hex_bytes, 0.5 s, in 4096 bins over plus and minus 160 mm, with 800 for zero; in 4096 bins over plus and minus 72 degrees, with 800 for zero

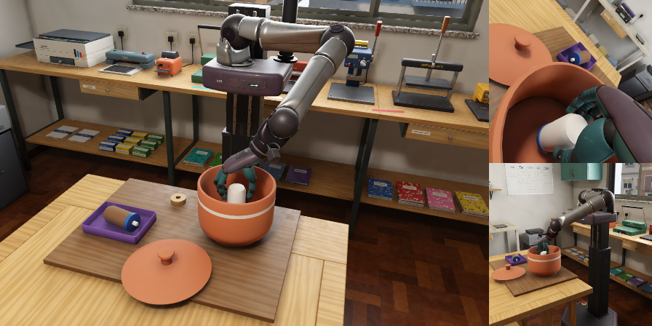R 1 575 853, 2 100 1, -100 2 1, 54, tips 15 12 125, 22 81 126, 4 81 126, -13 82 122, -27 84 109. Base. Camera 717, 2 49 87, 100 -4 0

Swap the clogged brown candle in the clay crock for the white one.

7FB7F88047FC8044ED719800800800800800800800800800800800800800800800800800800
